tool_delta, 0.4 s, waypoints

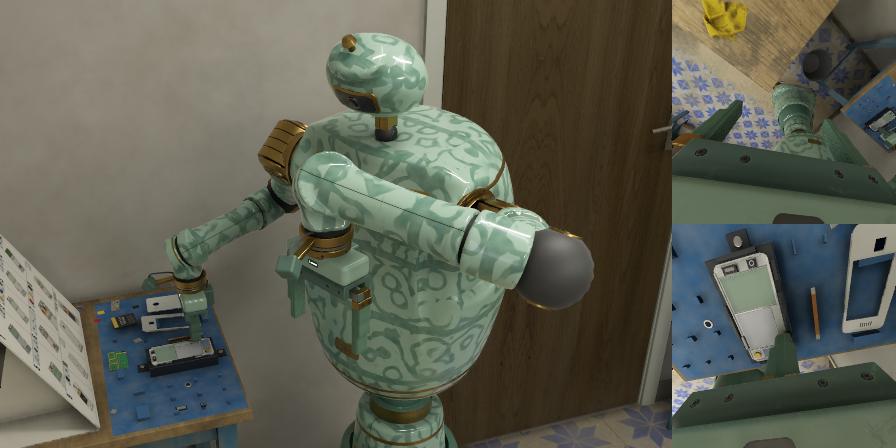R -309 1031 1502, 0 100 0, -32 0 95, 0. L -15 638 952, 0 100 0, -69 0 72, 110. Base. Camera 1074, 0 45 89, 100 1 0

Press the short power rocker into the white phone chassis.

R499499517500500500500 L500500500 B500500500
